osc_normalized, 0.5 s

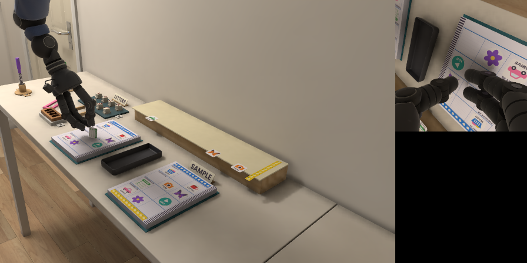R 673 -7 29, 28 -43 -86, -47 72 -51, 8, tips 0 -16 177, 15 14 178, -15 14 178. Camera 380 -1062 530, 51 74 -44, 84 -55 5

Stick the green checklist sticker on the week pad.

[-0.127, 0.206, -0.078, 0.031, 0.018, 0.000, 0.89, 0.000, 0.000, 0.000, 0.000, 0.000, 0.000, 0.000, 0.000, 0.000]
